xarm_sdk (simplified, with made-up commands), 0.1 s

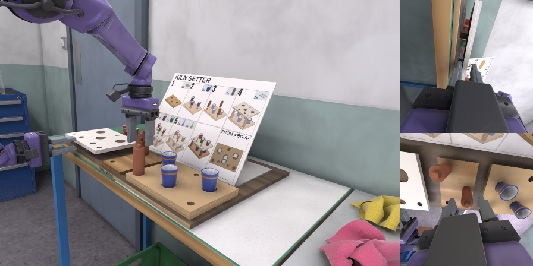R 547 81 94, 0 0 -100, 62 -78 0, 52. L 365 265 40, 93 36 0, 0 0 100, 22. Base. Camera 388 -639 307, 42 87 -25, 91 -42 6
right.set_servo_cartesian([547.3, 80.5, 94.2, -180.0, 0.2, 38.4])
right.set_gripper_position(472)
left.set_servo_cartesian([365.1, 264.9, 39.9, 90.1, 0.0, 110.8])
left.set_gripper_position(199)
base.move(0.0, 0.0, 0.0)

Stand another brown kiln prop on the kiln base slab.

right.set_servo_cartesian([548.6, 79.8, 66.0, -180.0, 0.0, 38.4])
left.set_servo_cartesian([365.2, 264.7, 39.8, 90.1, 0.0, 110.8])
base.move(-0.2, 0.0, 0.0)
